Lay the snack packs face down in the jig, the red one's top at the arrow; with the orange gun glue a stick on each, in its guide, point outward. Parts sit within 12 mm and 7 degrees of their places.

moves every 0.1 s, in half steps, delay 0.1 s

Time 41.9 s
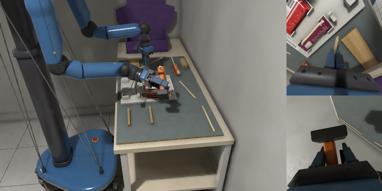C533 R520654497588516455512584553051e399618491 L495676593500600501441499581008e414617599

R447488528452484506500 L452502442498554500500
R455506529464488505500 L452502442500554500500
R467522527476492503500 L454502443500550500500
R483526521486496502500 L456502447500536502500
R496522512 L461500453498520502500
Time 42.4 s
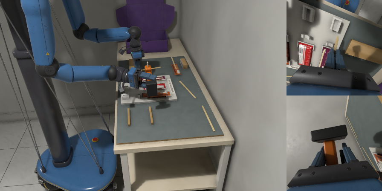C533 R508655505592506462503598521051e394618487 L482677577501600501486500599008e404618599

R500512504 L471502467498510500500
L483500479
hold
hold
L500500500
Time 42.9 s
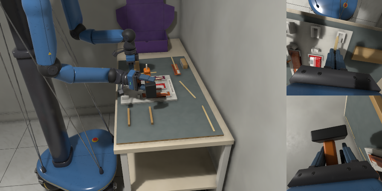C533 R508657506592505462503598520051e395618488 L476677571500600500493500600008e401618599

hold
R500500500500500500492
R500504502
R498506502
R498506502500500500492
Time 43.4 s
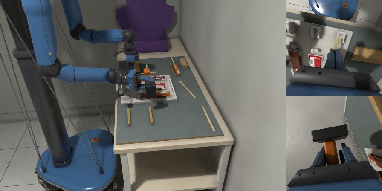C533 R508658506592505462503598520048e395618488 L476677571500600500493500600008e401618599

R500504500
R510502500
R518500503
R522498503500500500492
R522498503
